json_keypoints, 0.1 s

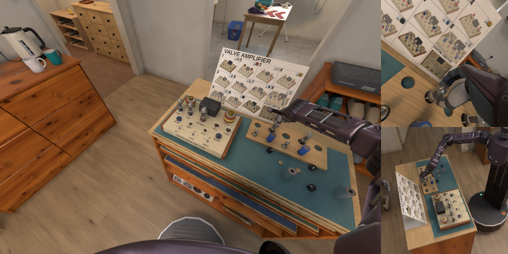R 597 -376 79, 0 0 -100, 87 -49 0, 23, tips 12 20 105, 20 56 105, 5 56 105, -8 34 55, -18 33 50. Base. Head 5 52. Camera 126 3 611, 61 5 -79, 8 -100 0
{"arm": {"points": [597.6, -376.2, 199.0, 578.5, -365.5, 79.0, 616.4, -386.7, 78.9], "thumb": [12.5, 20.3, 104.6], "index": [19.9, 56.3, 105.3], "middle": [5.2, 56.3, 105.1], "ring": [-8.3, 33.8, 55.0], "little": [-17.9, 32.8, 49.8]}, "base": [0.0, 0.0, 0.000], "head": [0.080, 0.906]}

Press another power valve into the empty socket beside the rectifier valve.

{"arm": {"points": [597.6, -376.1, 199.0, 585.5, -369.3, 79.0, 609.4, -382.7, 79.0], "thumb": [14.4, 36.9, 99.8], "index": [18.9, 48.3, 103.3], "middle": [5.2, 50.6, 102.6], "ring": [-8.3, 33.8, 52.7], "little": [-16.9, 32.8, 47.8]}, "base": [-0.1, -0.1, 0.000]}
